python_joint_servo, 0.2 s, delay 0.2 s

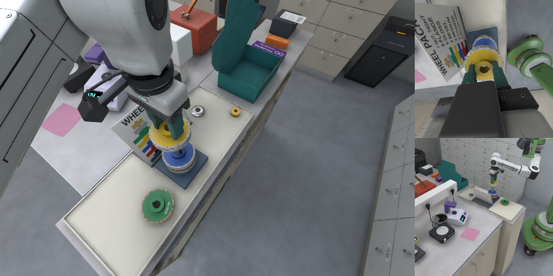R joints -89 83 78 96 -84 -103 21, 693 313 223, 0 1 -100, -44 -90 -1, 38. Torso joints 535. Base. Head 8 60. Camera 508 204 519, 49 7 -87, 14 -99 0
arm.servo_j([-1.551, 1.447, 1.355, 1.669, -1.459, -1.793, 0.366])
arm.gripper.move(0.038)
torso.move(0.535)
base.move(0.000, 0.000, 0.000)
head.move(0.140, 1.048)

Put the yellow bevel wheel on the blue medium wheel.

arm.servo_j([-1.569, 1.443, 1.445, 1.681, -1.452, -1.707, 0.361])
arm.gripper.move(0.030)
torso.move(0.536)
